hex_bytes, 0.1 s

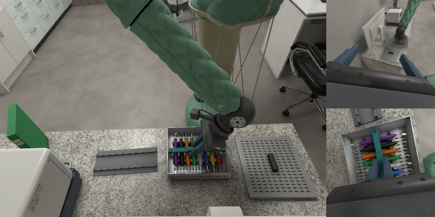R 60 601 350, -49 87 1, 2 0 100, 14. L 640 199 342, -86 37 -36, -25 31 92, 110. Base. Camera 643, -6 75 66, 100 8 0

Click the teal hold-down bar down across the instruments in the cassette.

7F4805811800800800FFF8018037F9800800800000800800800
